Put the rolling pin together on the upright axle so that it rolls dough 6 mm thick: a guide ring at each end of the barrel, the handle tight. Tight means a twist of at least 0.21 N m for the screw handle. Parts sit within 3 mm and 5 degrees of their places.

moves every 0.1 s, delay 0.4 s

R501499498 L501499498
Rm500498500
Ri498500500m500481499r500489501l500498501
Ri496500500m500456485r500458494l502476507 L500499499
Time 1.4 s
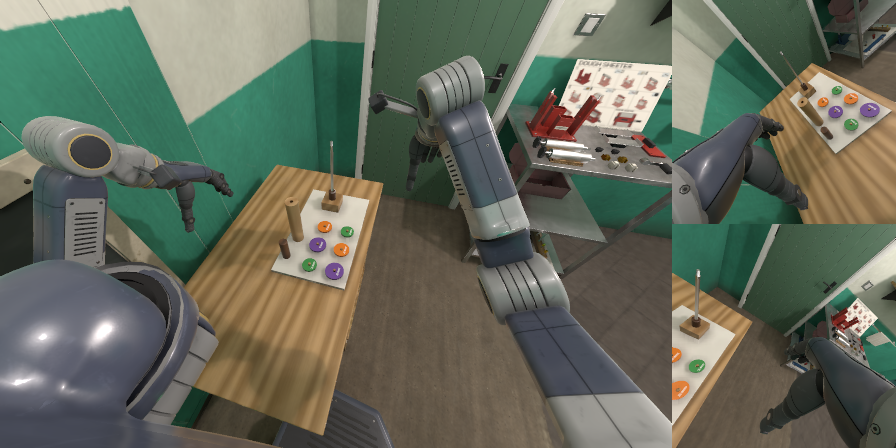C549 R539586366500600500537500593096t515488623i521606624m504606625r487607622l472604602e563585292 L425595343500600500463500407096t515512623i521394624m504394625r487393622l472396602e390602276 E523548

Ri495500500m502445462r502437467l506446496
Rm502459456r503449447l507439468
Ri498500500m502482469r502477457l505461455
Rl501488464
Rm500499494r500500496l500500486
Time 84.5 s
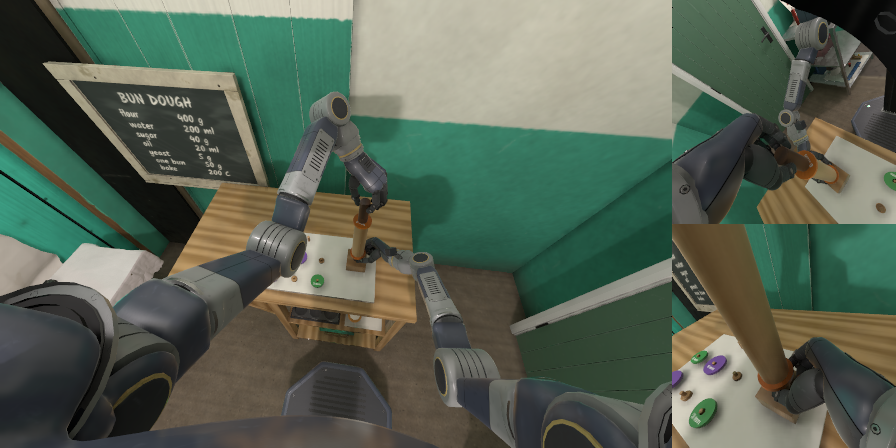C555 R514694354426567496494500600011t515529624i515565625m506545562r490543556l478542551e553632258 L512622353500600500420501560021t515471624i521435625m504435625r488441622l472438609e466602309 E508554

L500499499500477500500t499505500i500496500m500496500r500490500l500490500
L500500498500465500500r500491500l500491500
L501500498500455500500
L502499498500449500500
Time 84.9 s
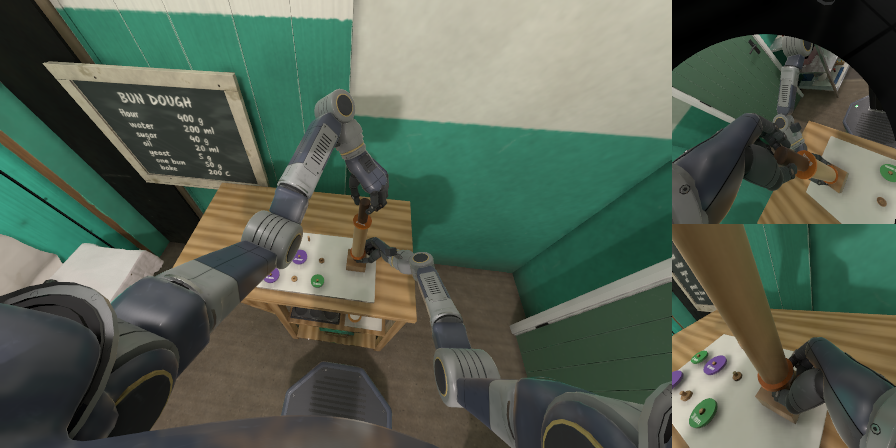C555 R514694354426567496494500600011t515529624i515565625m506545562r490543556l478542551e554632258 L512623353500600499424501565025t516473624i521433625m504433625r488439622l472436609e464600311 E508554

L502499499500448500500
L502499500500448500500
L501499501500448500500
L501500500500449500500
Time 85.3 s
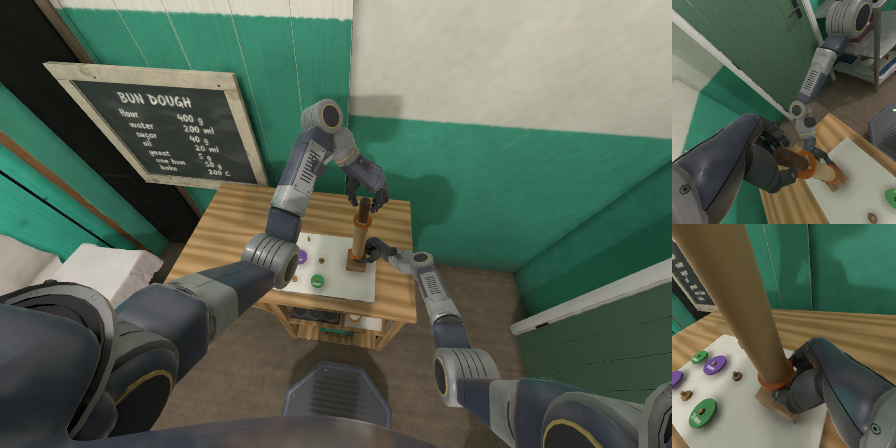C555 R514694354426567496494500600011t515529624i515565625m506545562r490543556l478542551e554632258 L513623353500600499402500521034t515477624i521429625m504429625r488429622l472426609e462611302 E508554

L501500500500449501500
L501500501500448501500
L501499501500448501500
L500499501500448501500
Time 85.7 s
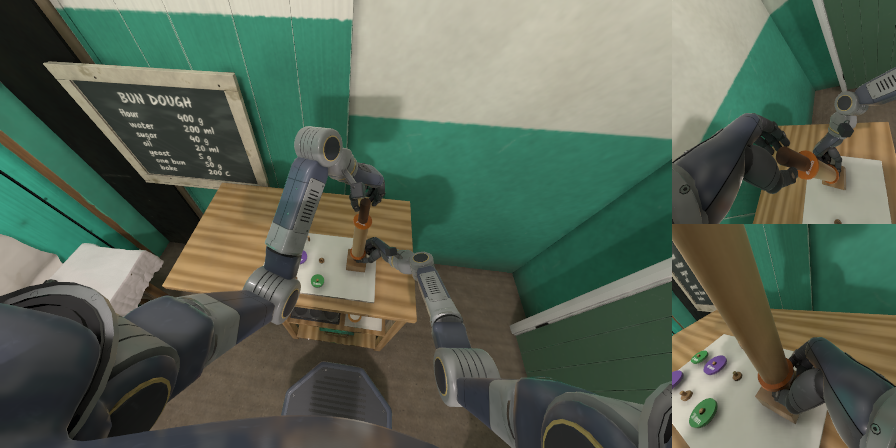C555 R514694354426567496494500600011t515529624i515565625m506545562r490543556l478542551e554632258 L513622354501600500417500444034t515477624i521429625m504429625r488428622l472426609e463621290 E508554

L500500501500448501500
L499500500500448501500
L499499500500448501500t500498500i500502500m500502500r500502500l500501500
L499499499500454501500t500494500i500505500m500505500r500505500l500505500
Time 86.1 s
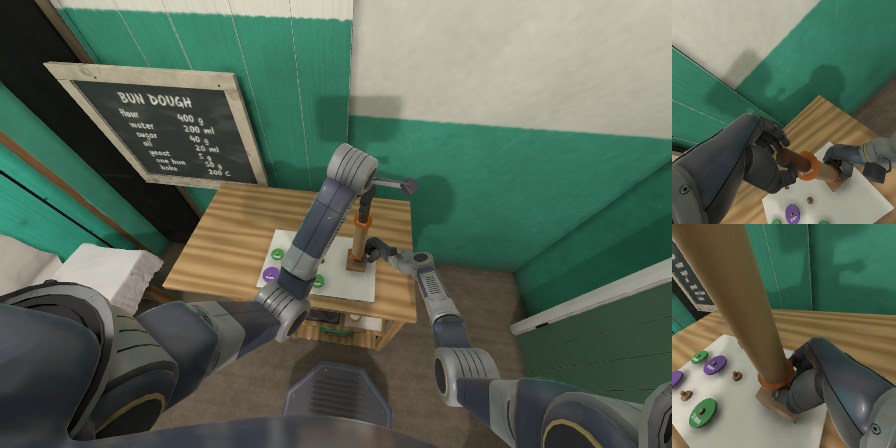C555 R514694354426567496494500600011t515530624i515565625m506545562r490543556l478542551e554632259 L513622355501600500481500402034t515478624i521429625m504429625r488428622l472426609e469622285 E508554

Rt504536483i507463481 L498499499500463501500r500505500e529476503
L498499499500477501500t500499500i500505500m500505500r500505500l500505500
Lt500498500i500501500m501500500r500505500l500506500e510492498
Lt501490498i499505499m500502499r500505500l500506500
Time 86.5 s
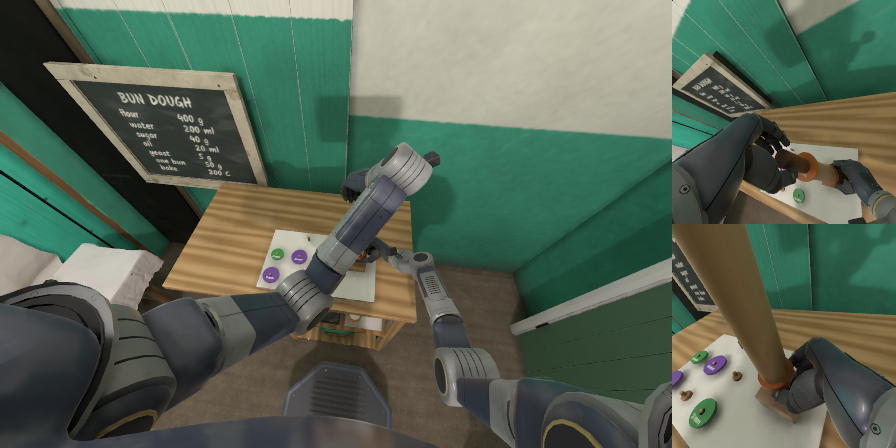C555 R514694354426567496494500600011t515530624i515565625m506545562r490543556l478542551e553632259 L513623355501600501557500418034t515478624i521429625m504429625r488428622l472426609e481615287 E508554

Lt502480494i499509497m500504498
Lt501484496i500507498
L500500499500509500500t501488496e500505494
L500499499500522500500m501506498
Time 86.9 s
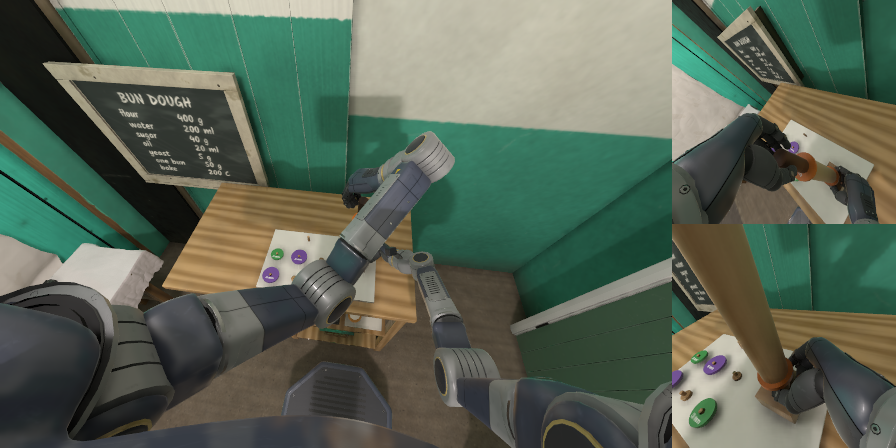C555 R514694354426567496494500600011t515530624i516565625m506545562r490543556l478542551e553632258 L512622355499600501583501444025t515475625i521435625m504434625r488435622l472432609e489608287 E508554

L500499497500536500500
L500500498500546499500t499491497e477525488
L500499497500551499500t498490497
L499499497500552500500t498488497m500507498
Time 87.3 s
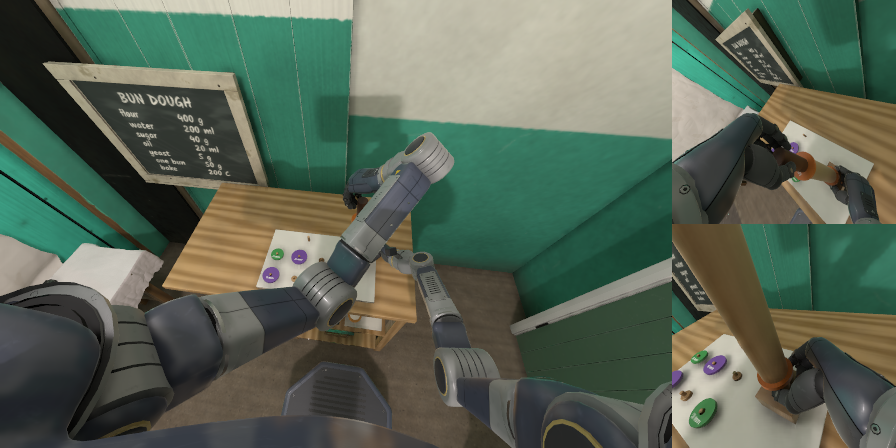C555 R514694354426567496494500600011t515530624i516565625m506545562r490543556l478542551e553632258 L513623355500600501579501439019t516469624i521437625m503433625r488438622l472437609e489609286 E508554

L499500497500552500500t498486495i499505498
L500500497500552500500
L500499497500552500500t498486495i499507498m501509497r500502500l500502500
L499499497500552499500t498486496
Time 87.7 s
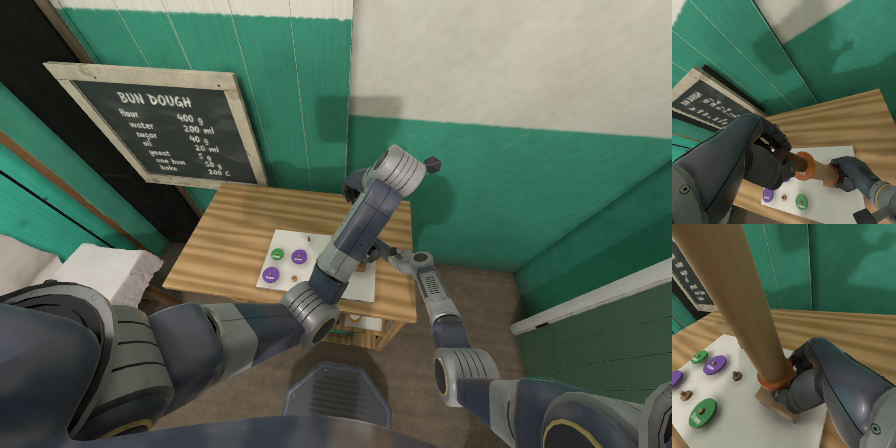C555 R514693354426567496494500600011t516530624i516565625m506545562r490543556l478542551e553632258 L513622355500600500526500404018t517469623i521438624m504433625r488438622l472437609e480619281 E508554

L498499498499552499500
L498499498499552500500t498487496i500505498
L498500498499552500500i500504499
L498499497499552499500t498488496
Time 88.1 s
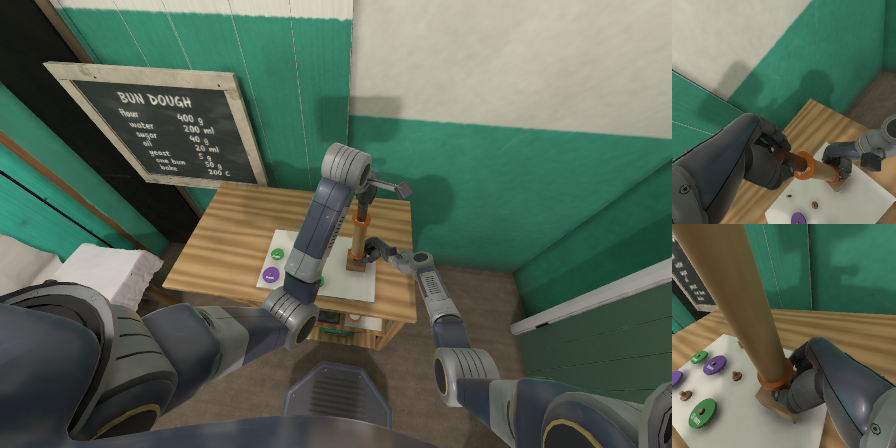C555 R514693354426567496494500600011t516530624i516565625m506545562r490543556l478542551e554632258 L514623354499600500450500414017t516468623i521439624m504433625r488439622l472437609e471623282 E508554

L497499498499553499500t498489497
L497500498499553500500i500503499m500508498
L497499498499546500500t498490497
L497499499499537500500t498491497m501507498e494469526
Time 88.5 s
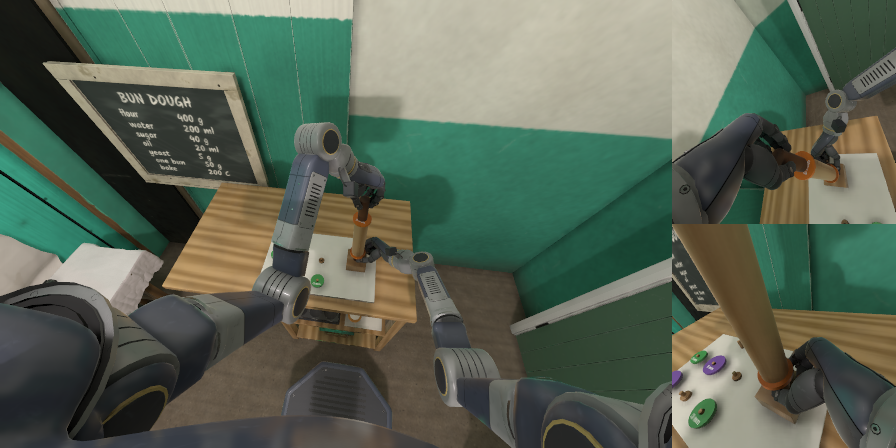C555 R514693354426567496494500600011t516530624i516565625m506545562r490543556l478542551e554632258 L513623353499600500403500475018t516469624i521439624m504434625r488440622l472439609e468617293 E508554

L498499499500522500500t499496499i500501500m501503499
L497499499500508500500t500501500i500499500m501500500
Lt500501500i500498500m500498500r500498500l500498500
Lt500503500i500497500m500497500r500496500l500496500
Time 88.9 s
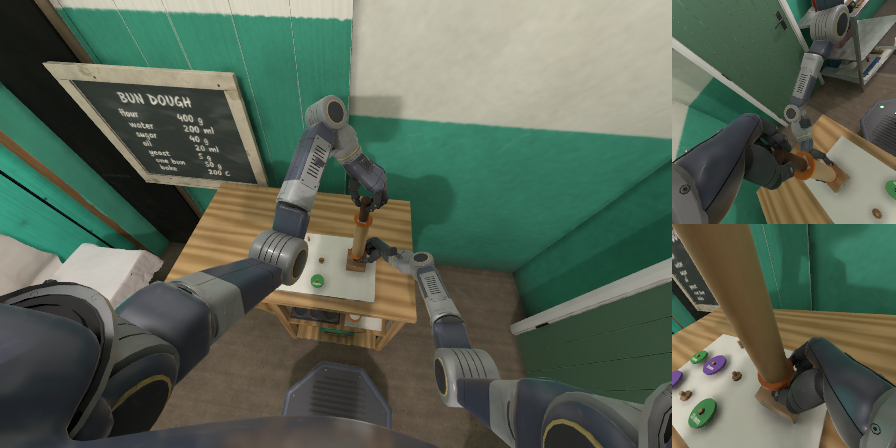C555 R514693354426567496494500600011t516530624i516565625m506545562r490543556l478542551e553632258 L512622353500600500413500549018t515469624i521439624m503434625r488440622l472439609e467605306 E508554

L500500499500490500500t500504500i500496500m500496499r500495500l500495500e495506498
L501500499500477500500t499506500i500494500m500496499r500490500l500491500
L501500498500465500500i500494501m500498500l500491500
L501499498500454500500i500495501r500494500
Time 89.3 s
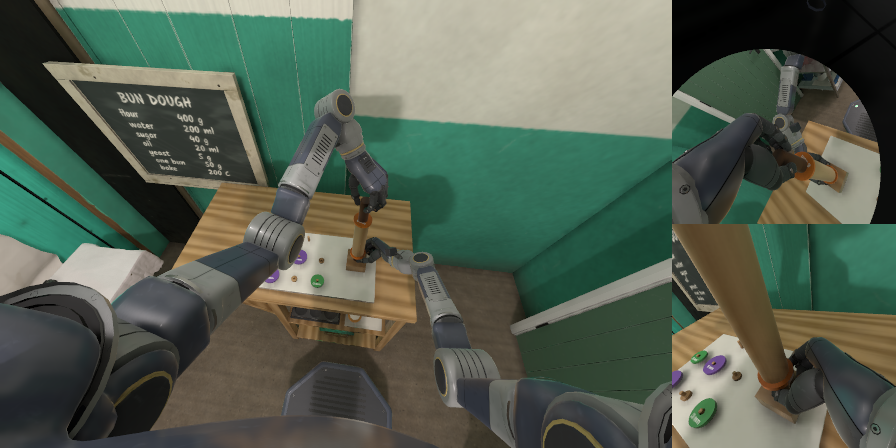C555 R514694354426567496494500600011t515530624i516565625m506545562r490543556l478542551e553632258 L512623353500600500424500565021t516471624i521438624m504432626r488440622l472438609e465600310 E508554

L501499499500449500500
L501499499500448500500
L501499499500449500500
L501500500500449500500
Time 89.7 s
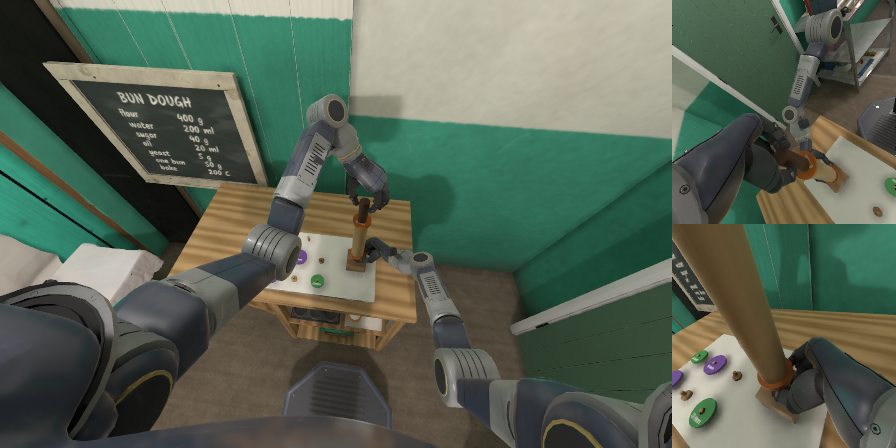C555 R514694354426567496494500600011t515530624i516565625m506545562r490543556l478542551e553632258 L512623353500600499408500538031t515476624i521432625m504428625r488430622l472429609e463607305 E508554

L502500500500448500500
L501500501501448501500i500499500
L501499501501448501500
L501499501500448500500
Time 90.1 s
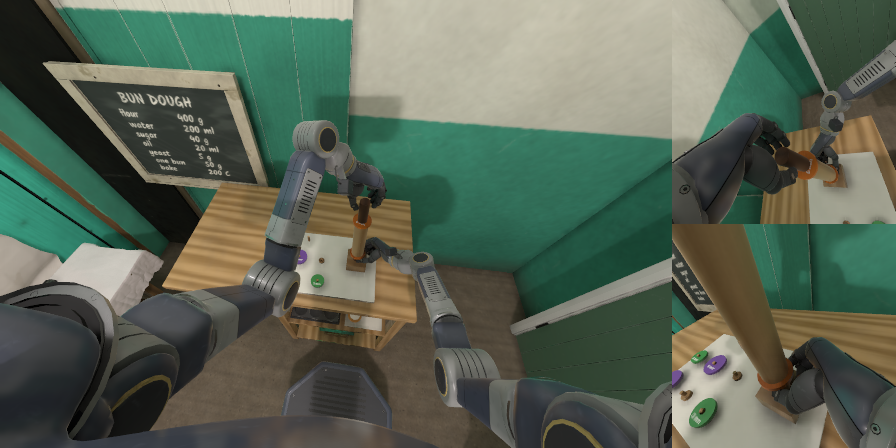C555 R514694354426567496494500600011t515530624i516565625m506545562r490543556l478542551e554632258 L513622353500600499408500462034t515477624i521430625m504428625r488428622l472426609e463619293 E508554

L500500501500448500500
L499500501500448501500
L499499500499448501500
L499499500499448501500i500501500m500502500r500502500l500502500
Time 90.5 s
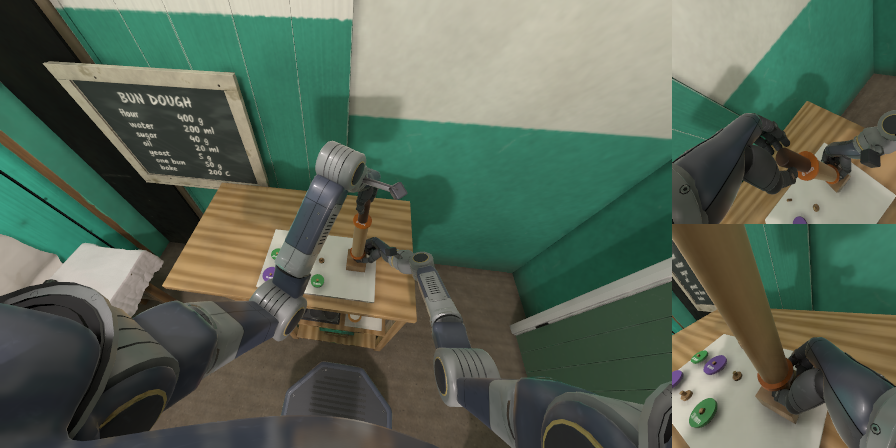C555 R514694354426567496494500600011t515530624i516565625m506545562r490543556l478542551e554632258 L513623354501600500462500407034t515477624i521429625m504428625r488428622l472426609e467623285 E508554

L499499499500454501500t500496500i500505500m500505500r500505500l500505500
Rt505536483 L498499499500463501500m500505500r500505500e527476504
L498499499500477501500i500505500m500505500r500505500l500505500e521483499
Lt500501500i499500500m500501500r500504500l500504500
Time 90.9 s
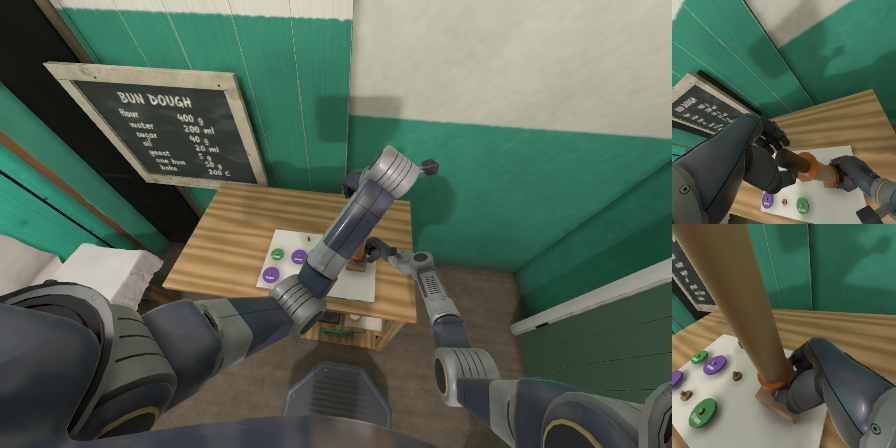C555 R514694354426567496494500600011t515530624i516565625m506545562r490543556l478542551e553632259 L513623355501600500540500408034t515478624i521429625m504428625r488428622l472426609e477617286 E508554

Lt501493499i499504499m500502499
Lt502484496i499508498m500504498r500504500l501504500
Lt503475492i500513496m500506498
L500500498500510500500t502478493m500507498e500505493
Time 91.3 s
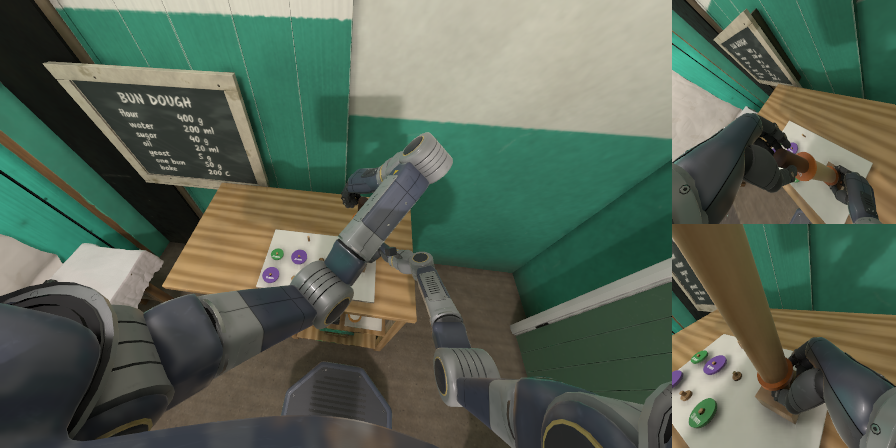C555 R514694354426567496494500600011t516530624i516565625m506545562r490543556l478542551e553632258 L512623355500600501582501443026t515474624i521433625m504434625r488434622l472431609e488608287 E508554

L500500498500523500500i500512496m500508497r500502500l500502500
L500499498499535500500t500487496i499509498m500507498e485520487
L500500498499545500500i499508498
L500500497500551499500t499486496i499508498
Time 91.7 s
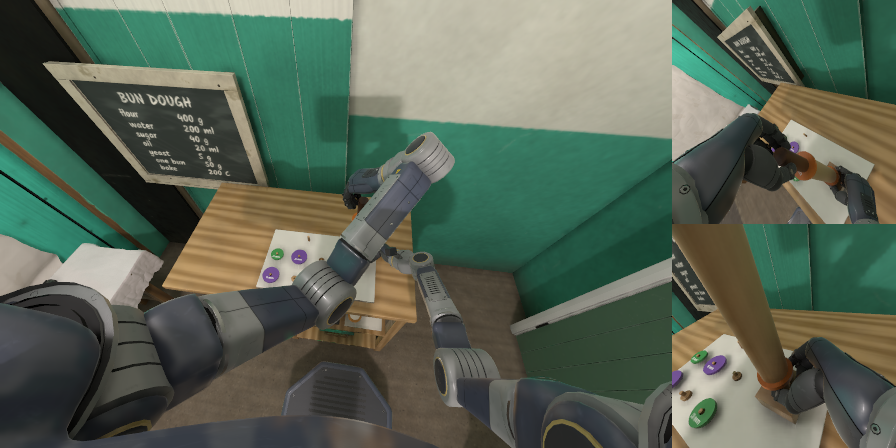C555 R514694354426567496494500600011t516530624i516565625m506545562r490543556l478542551e553632258 L513622355499600501583501444021t516470623i521436625m504434625r488438622l473436609e489608287 E508554

L499500497500552499500m501507498
L499500497500552500500
L499500497500552500500t499486496
L499500497500552499500t499487496i500507498m501506498
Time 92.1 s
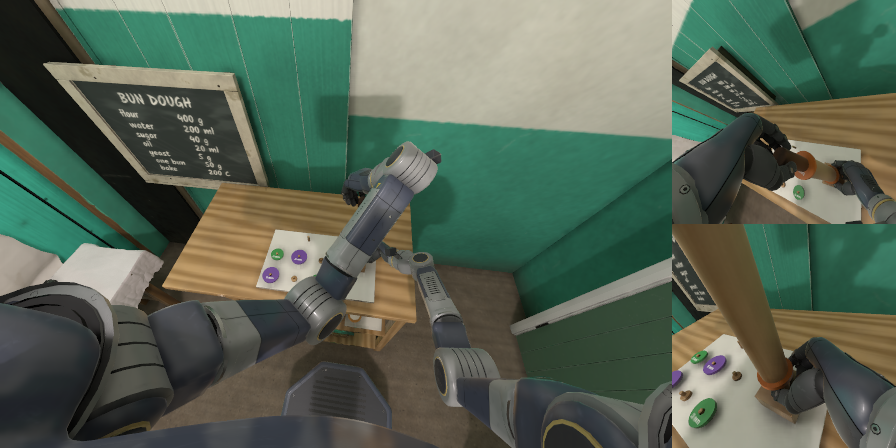C555 R514694354426567496494500600011t516530624i516565625m506545562r490543556l478542551e553632258 L513623355500600500545500411020t516470623i521437625m503435625r488440622l473438609e483616282 E508554

L499500497500552499500t498488497i500506498e483498517
L498500497500552499500t498489497
L498500497499552500500t498490497i499505498
L498500498499552500500
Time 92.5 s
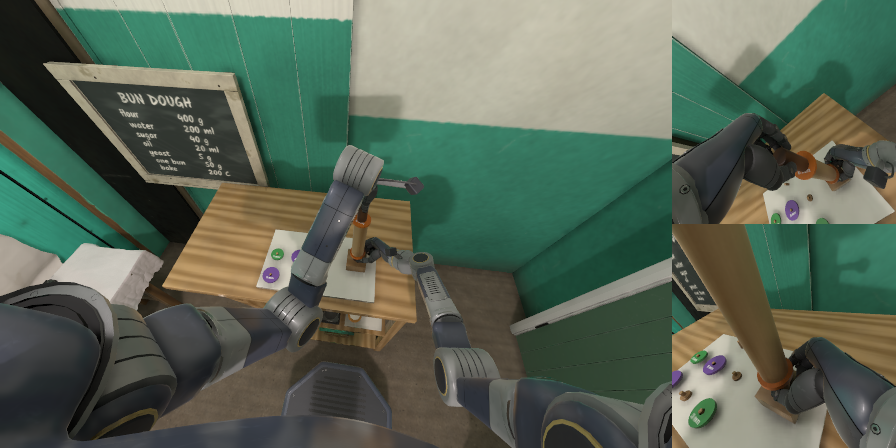C555 R514694354426567496494500600011t516530624i516565625m506545562r490543556l478542551e553632259 L513623354500600500468500405019t516470624i521437625m503435625r488440622l473438609e473622281 E508554

L498500498499553500500
L497500498499553500500t498488497
L497500498499552499500t498487496i500506499
L497499498499545499500t499486496m501507498
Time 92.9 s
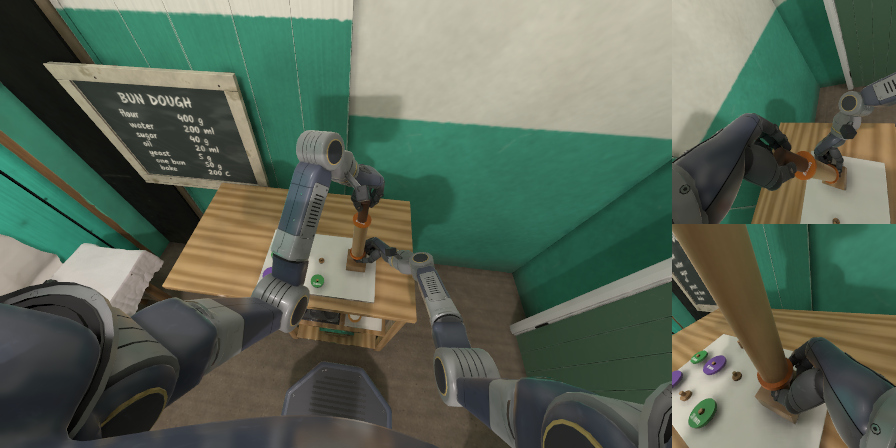C555 R514694354426567496494500600011t516530624i516565625m506545562r490543556l478542551e554632258 L513623353500600500410500456020t516471624i521438625m504435625r488440622l473438609e467620289 E508554

L498499499500537500500r500501500l500501500e500470524
L498500499500523500500t500494499i500503499m500503499e495480517
Lt500501500i500499500m499500500r500499500l500499500
Lt500502500i500498500m500498500r500497500l500497500
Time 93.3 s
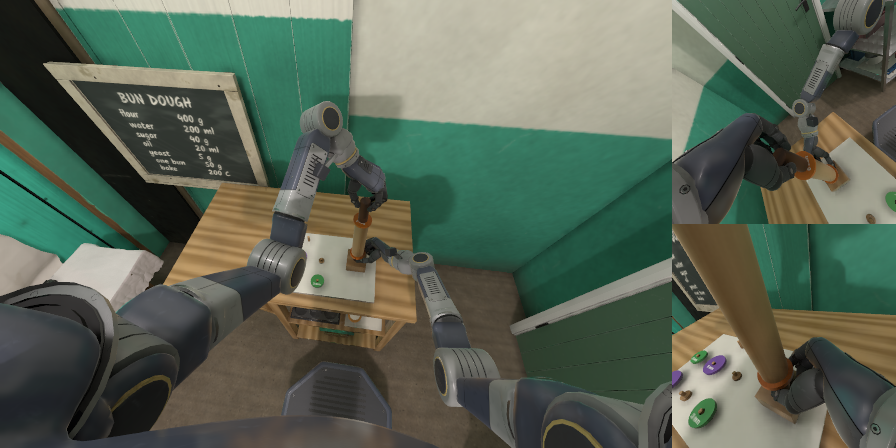C555 R514694354426567496494500600011t516530624i516565625m506545562r490543556l478542551e553632258 L513623353500600500406500534020t515470624i521438624m504435625r488440622l473438609e466608303 E508554

Lt500503500i500497500m500497500r500496500l500496500
L500499499500491500500t500504500i500496500m500496500r500495500l500495500
L501499498500478500500i499496500
L500500498501464500500t500503500m500498500r500494500l500494500
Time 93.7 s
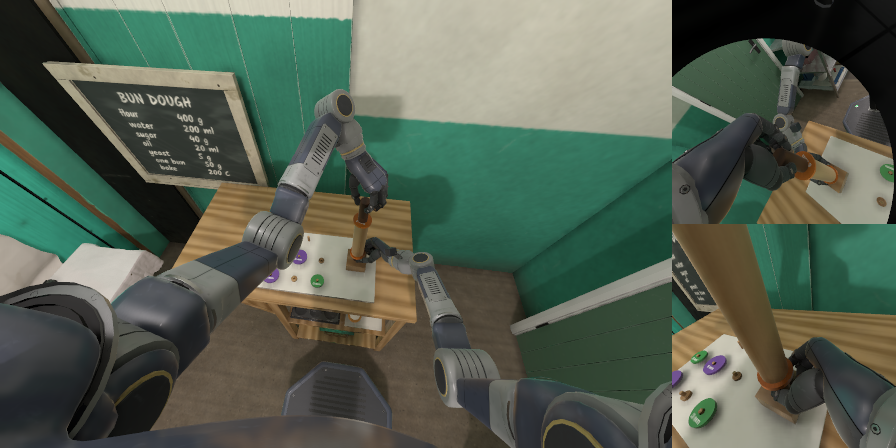C555 R514694354426567496494500600011t516530624i516565625m506545562r490543556l478542551e553632258 L512623353500600499424500565021t516471624i521437625m504434626r488441622l473439609e465600310 E508554

L500499499501454500500i500497500r500493500l500493500
L501499499500450500500
L502499499500448500500t500501500i501498500
L502500499500448500500
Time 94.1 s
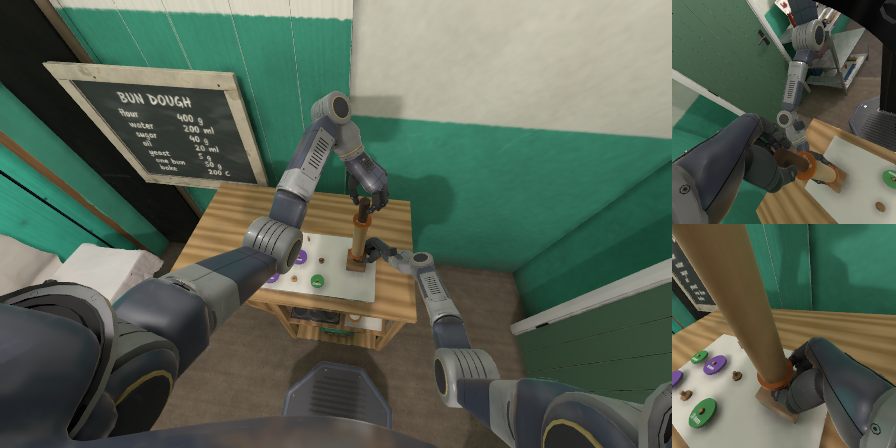C555 R514694354426567496494500600011t516530624i516565625m506545562r490543556l478542551e553632258 L512623353500600499415501552029t515475624i521433625m503430626r488435622l473433609e464604308 E508554

L502500499500448500500
L501499500500448500500
L501499501500449500500i500499501
L501500501500449501500
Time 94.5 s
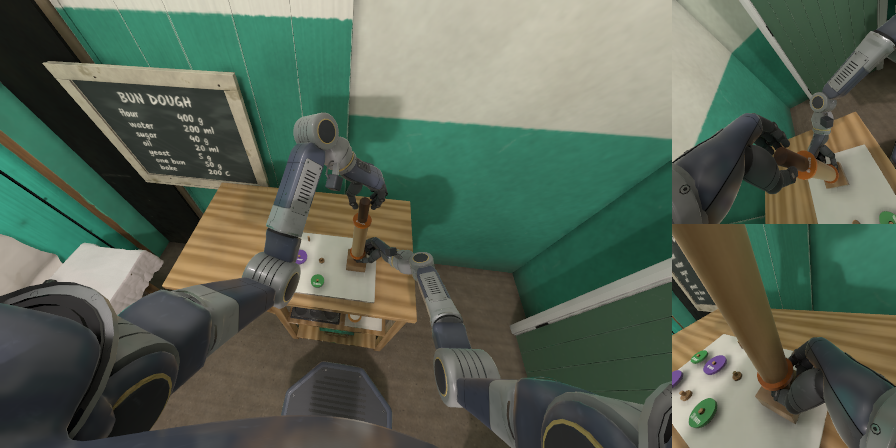C555 R514694354426567496494500600011t516530624i516565625m506545562r490543556l478542551e554632258 L513623353500600500402500481032t515477624i521430625m504429626r488428622l473426609e463617295 E508554

L500500500500448501500
L500499500500448501500
L500499501500448501500
L499499501500448501500
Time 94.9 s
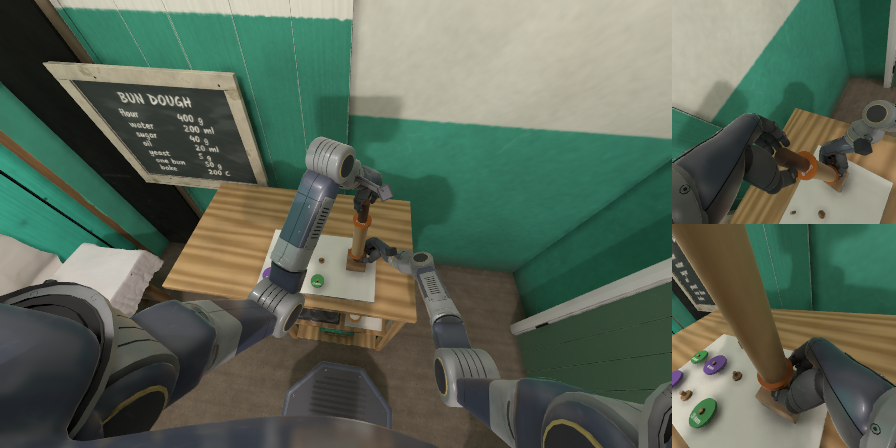C555 R514694354426567496494500600011t516530624i516565625m506545562r490543556l478542551e554632258 L513623354501600500445500417033t515477624i521429625m504429626r488428622l473426609e465623286 E508554

L499500500500448501500i500504500m500503500r500502500l500501500
L499499499500454501500t500496501i500507500m500506500r500505500l500504500
L498499499500463501500i500507500r500505500e527475505
L498499499500477501500t500496500i500505499m500505499r500506500l500504500
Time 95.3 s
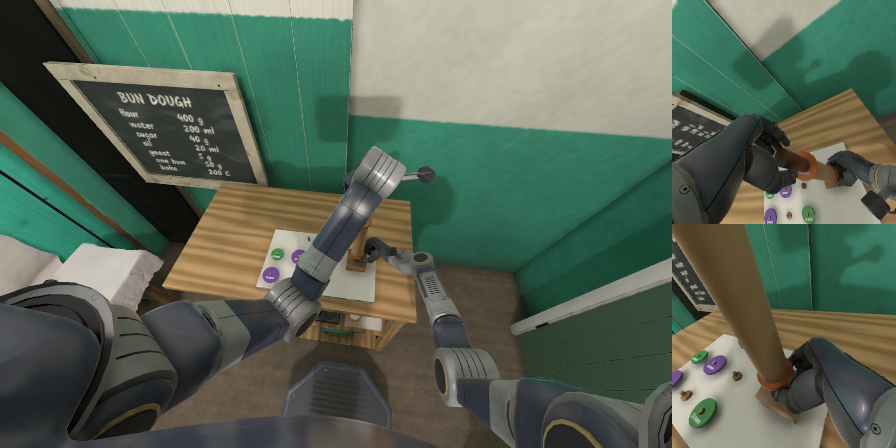C555 R514694354426567496494500600011t516530624i516565625m506545562r490543556l478542551e553632258 L513623355501600500520500402034t515477624i521429626m504429626r488428622l473426609e474620285 E508554

Lt500494500m500503500l500505500
L499499498500499500500t500494499i499505499m500502500r500508500l500510500e504498499
Lt501488497i499507498m501503499
Lt501487496i499508498m501504498
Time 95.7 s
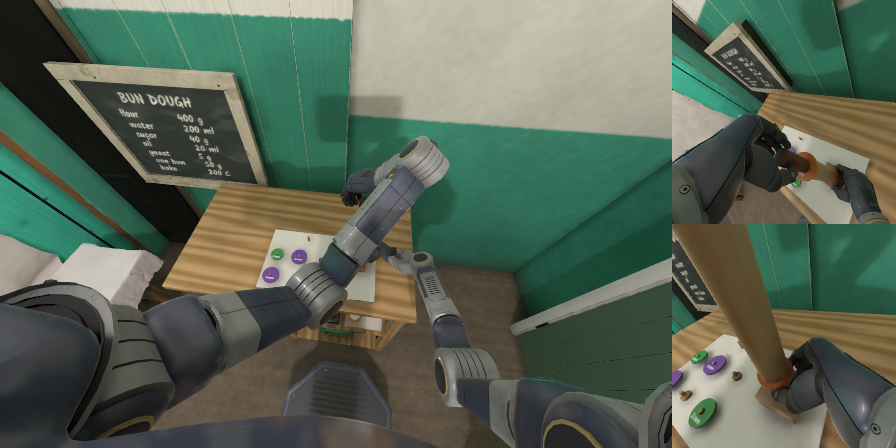C555 R514694354426567496494500600011t516530624i516565625m506545562r490543556l478542551e553632258 L512623355500600501578500438026t515475625i521435626m504434626r488432622l473429609e486610288 E508554

Lt501490497i500506498
L499499499500509500500t501492498m500503499e499505494
L499499499500523500500
L500499498500536500500t500492498e484521487
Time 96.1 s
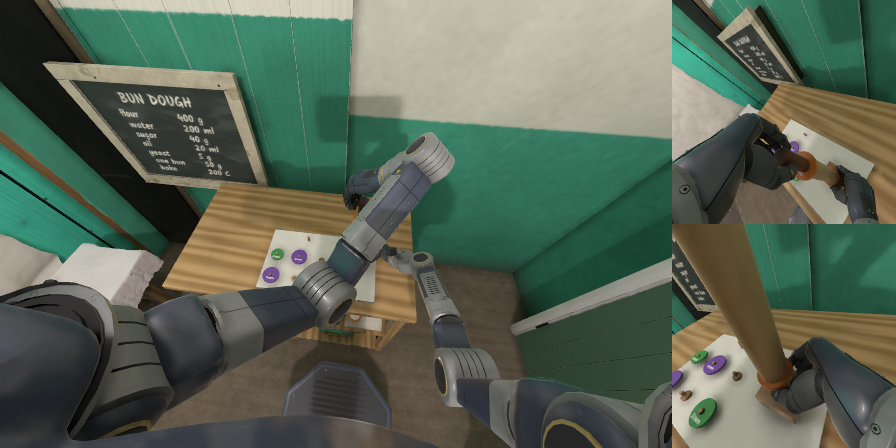C555 R514694354426567496494500600011t516530624i516565625m506545562r490543556l478542551e553632258 L513623355499600501583501444022t515473625i521437626m504436626r488440622l472438610e489608287 E508554

L500499497500546499500i500505499
L500500497500550499500
L499500497500552500500t499492498
L499499497500552500500m500502499
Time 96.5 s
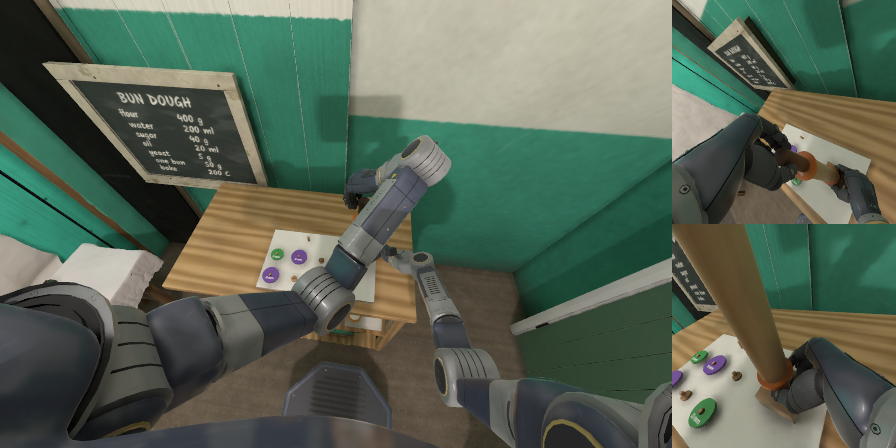C555 R514694354426567496494500600011t516530624i516565625m506545562r490543556l478542551e553632258 L513623355499600500572501431021t516473624i521437625m504436625r488442622l473440609e487611285 E508554

L499499497500552500500t499493498
L499500497500552500500i499504499
L499499497500552499500
L499499497499552499500
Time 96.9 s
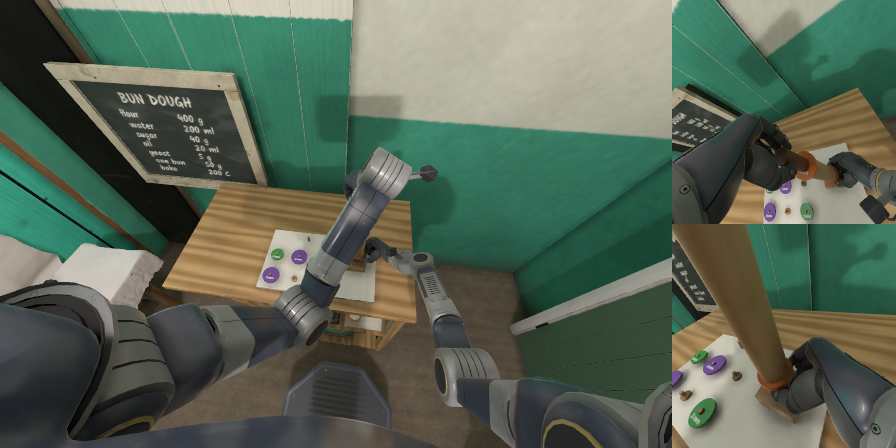C555 R514694354426567496494500600011t516530624i516565625m506545562r490543556l478542551e553632258 L513623355500600500507500400021t516473624i522437625m504436625r488442622l473440609e477621280 E508554

L498499498499552500500t499492498i500505498
L497499498499552500500
L497499497499552499500t499491498
L497499498499553499500t500490498i500506499m500503499
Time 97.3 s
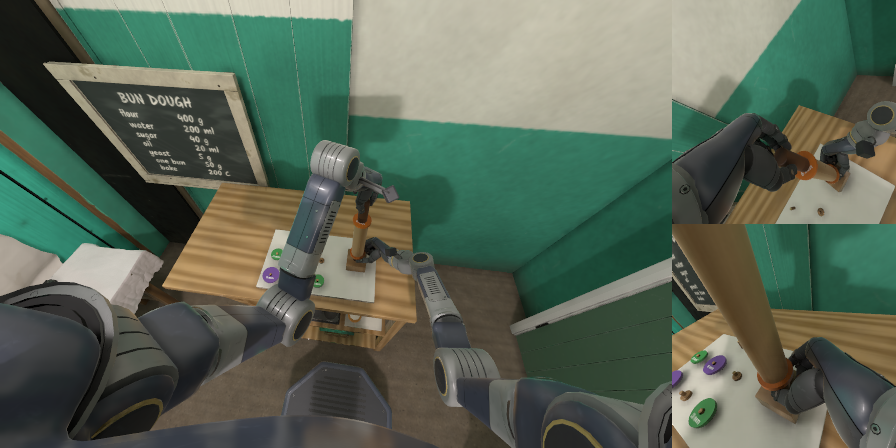C555 R514694354426567496494500600011t516530624i516565625m506545562r490543556l478542551e553632258 L513623354500600500434500425022t516473624i521437626m504436625r488442622l473440609e469623284 E508554

L497499498500552500500t500489498
L497499498500546500500t500489497
L498499499500537500500t500490498m501504499r500501500l500501500e497470525
L499499499500522500500t500496499i499503499m500502499
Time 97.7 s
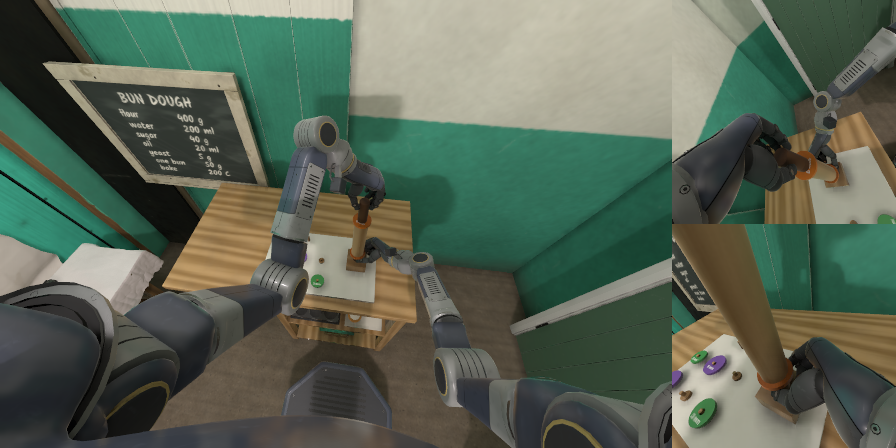C555 R514694354426567496494500600011t516530624i516565625m506545562r490543556l478542551e554632258 L513623353500600500400500494021t515473624i521437625m504436625r488442622l473440609e467615296 E508554

L498499499t500501500i500499500m500500499r500499500l500499500e496491508
L499499498500501500500t500502500i500498500m500498500r500497500l500497500
Lt500503500i500497500m500497500r500496500l500496500
Lt500504500i500496500m500496500r500495500l500495500
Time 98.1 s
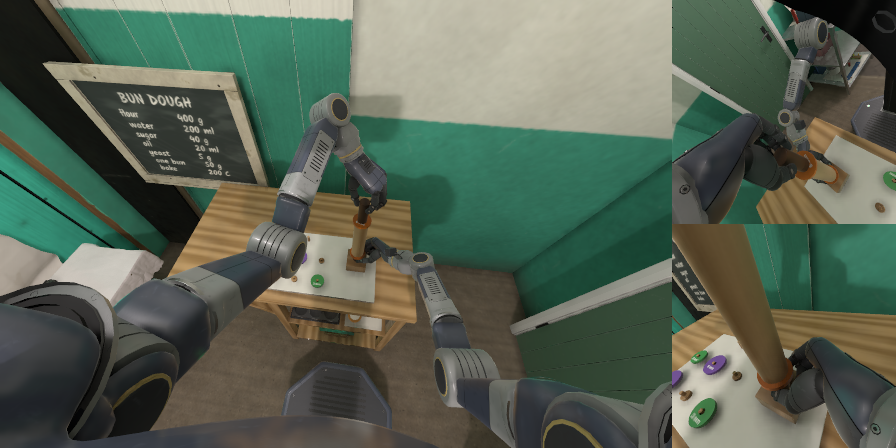C555 R514694354426567496494500600011t516530624i516565625m506545562r490543556l478542551e553632258 L512623353500600500420500560021t516472624i522437626m503436625r488442622l473440609e466602308 E508554

Lt500504500i500494500m500495500r500490500l500489500
Lr500490500
Ll500492500
Lt499500500
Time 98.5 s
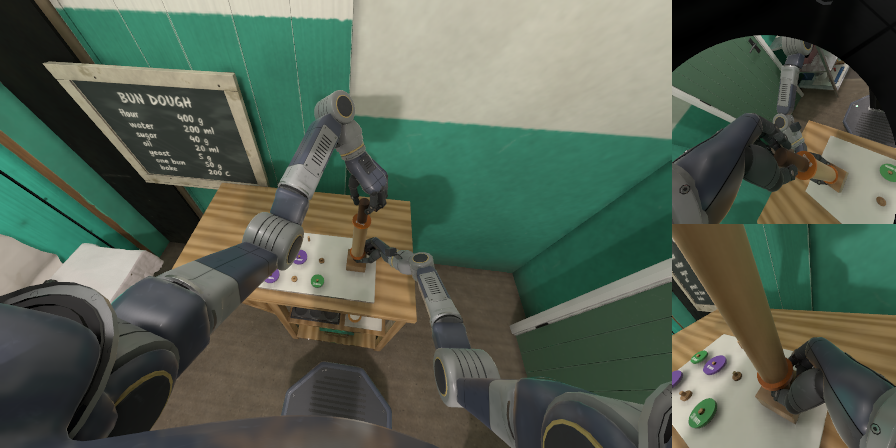C555 R514694354426567496494500600011t516530624i516565625m506545562r490543556l478542551e554632258 L512623353500600500424500565025t516475624i522435626m503434625r488440622l472438609e465600310 E508554

hold
L500500498i499500500
hold
hold
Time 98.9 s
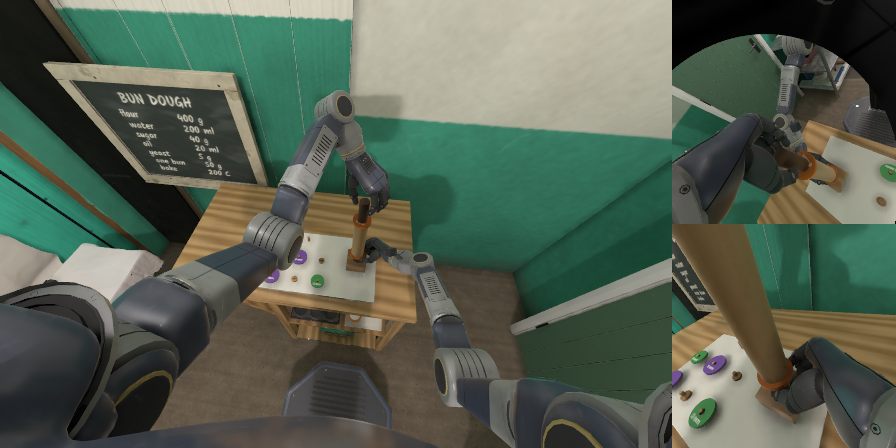C555 R514694354426567496494500600011t516530624i516565625m506545562r490543556l478542551e553632258 L512623353500600500424500565034t516478624i522429626m503429625r488429622l472427610e465600310 E508554

L499499498
Lt500502500i500497500m501499500
Lt500510502i501487502m501492502r500508496l501503499
Lt500522501i502477501m501480502r501523482l504519493
Lt500528499i502475499m502471500r502531462l507534475
Lt501524497i502479497m502474498r502522455l505530458
Lm501484498r501508465l502514460
Li501494498
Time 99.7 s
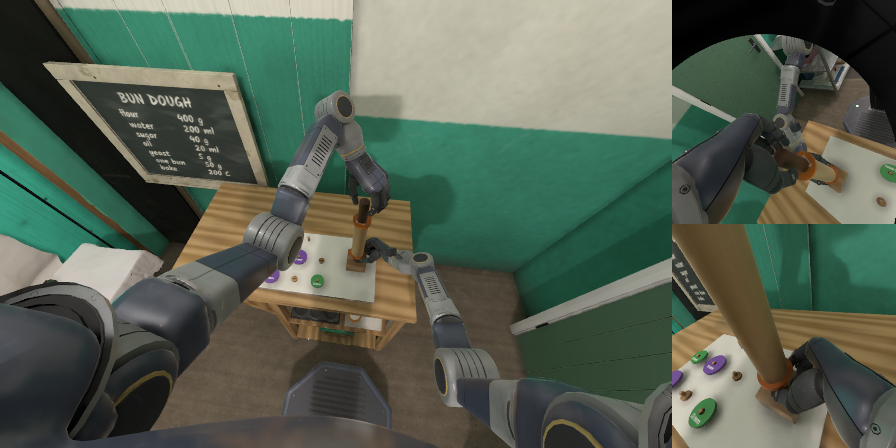C555 R514694354426567496494500600011t516530624i516565625m506545562r490543556l478542551e553632258 L512623353500600500424500565040t515481625i521424626m504427626r488430621l473427609e465600310 E508554

Lm500498500l501500494
Lr500500498l501500498
Li500499500l500500498
Lr500499499l500500498
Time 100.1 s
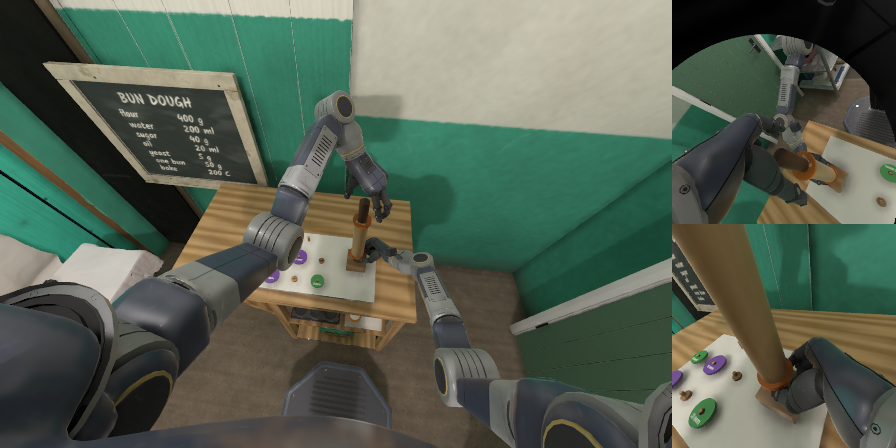C555 R514694354426567496494500600011t516530624i516565625m506545562r490543556l478542551e553632258 L512623353500600500424500565096t515510624i523396625m506396625r490461573l479462569e465600310 E508554

L500499499500496500500t500495502i500511502m500506500l500500499
L500499500500485500500t500489501i500512501m500512500
L500499501501472500500i500513500m500512500
L499499500501460500500t499488500i500510500m500512500
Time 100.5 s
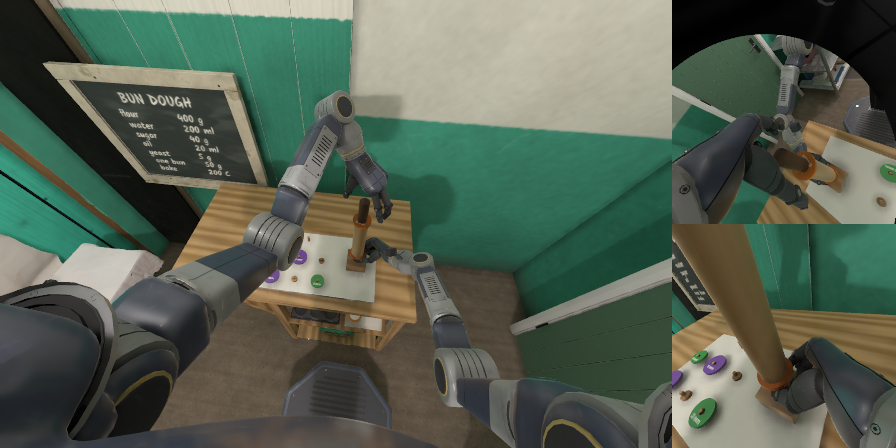C555 R514694354426567496494500600011t516530624i516565625m506545562r490543556l478542551e553632258 L512623353500600500424500565096t515512623i524393624m506394625r490460567l479461560e465600310 E508554

L499500498501453499500t499489500i500512500m500512500
L500500498501451499500t500487500i500513500m500512500
L501499498501450500500t500488500i500511500m500512500
L501500498501450501500t500489500i500505500m500510500
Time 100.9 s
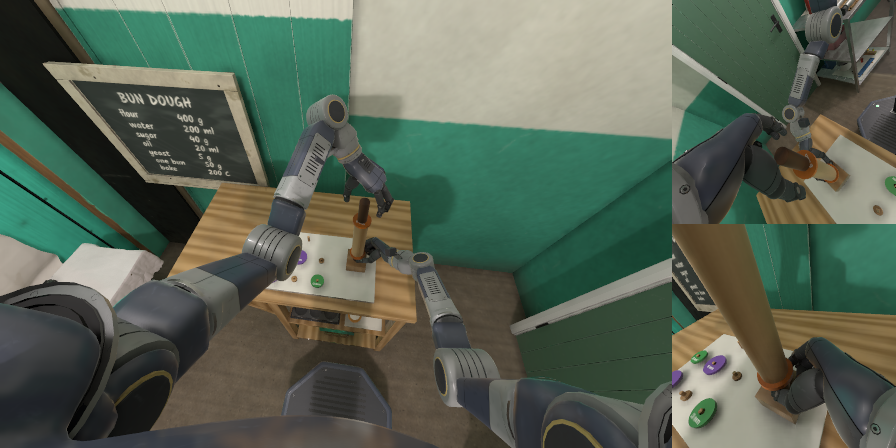C555 R514694354426567496494500600011t516530624i516565625m506545562r490543556l478542551e553632258 L512623354500600500408500539080t516501624i524408625m506406625r490460566l479461560e464605306 E508554

L501502498501450501500t500497500i500504500m500505500
L501505499501450501500t500497500m500503500
L501508499501451501500t500501500i500501500
L501511499501450501500t500493499i500503499m500505499r500500499l500499499
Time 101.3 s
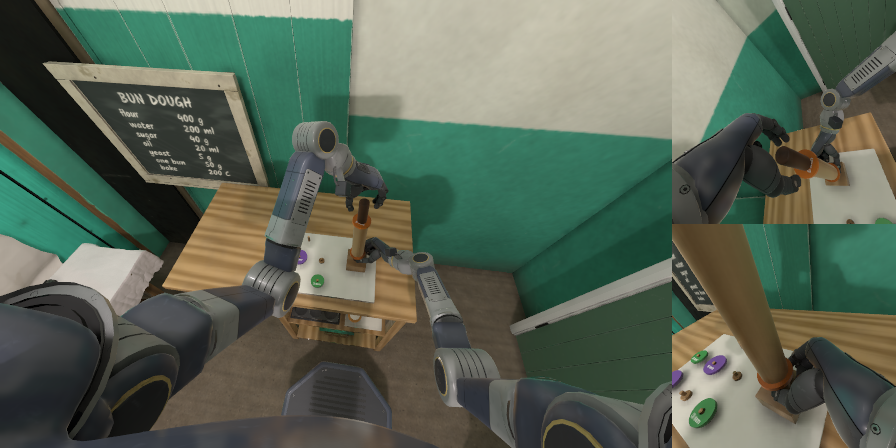C555 R514694354426567496494500600011t516530624i516565625m506545562r490543556l478542551e554632258 L512623354500600501407500464050t515487624i524423625m506421626r490460566l478461560e463618294 E508554

L501513499500450501500t500499500i500501500m500501500l500499500
L500515500500450501500t500493499i500504500m500503499r500500499l501500499
L500514500500450502500t500501500i500499500m500498500r500500501l501500500
L500512500500450502500i500499500
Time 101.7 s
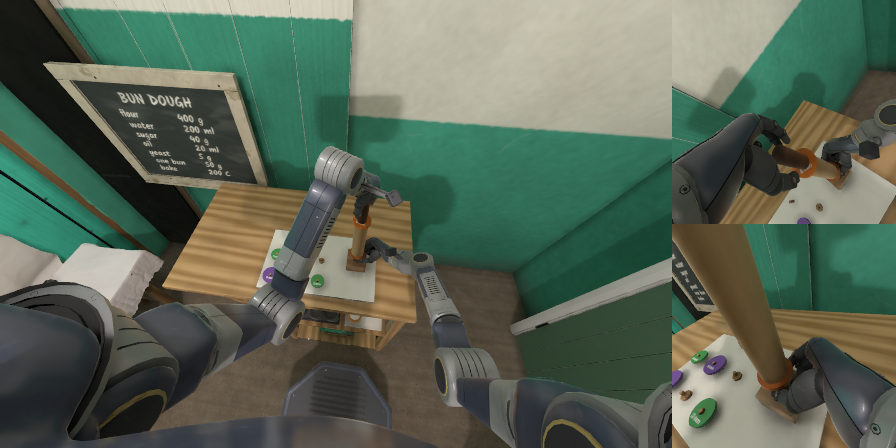C555 R514694354426567496494500600011t516530624i516565625m506545562r490543556l478542551e554632258 L513626354498600501457500410044t515483624i524425625m506425625r490460566l478461560e465624284 E508554

L500509499499452502500
L500505499499460501500
L500501499500471501500
L501500501500485500500
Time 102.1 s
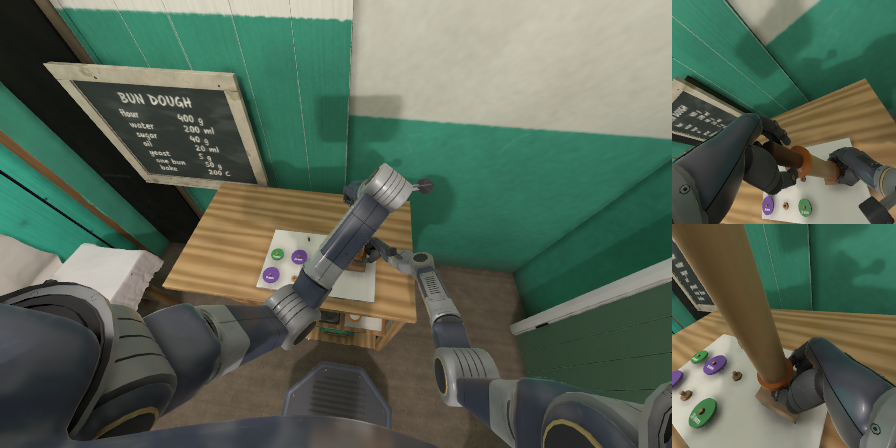C555 R514694354426567496494500600011t516530624i516565625m506545562r490543556l478542551e553632259 L513632354497600499531500405037t515479624i524427625m506427625r490460566l479461559e473622282 E508554

L501500502t500495500i500505500m500505500
Lt500488500i500512500m500511500
L499499499500500500500m500511500
Lt500490500i500510500m500511500
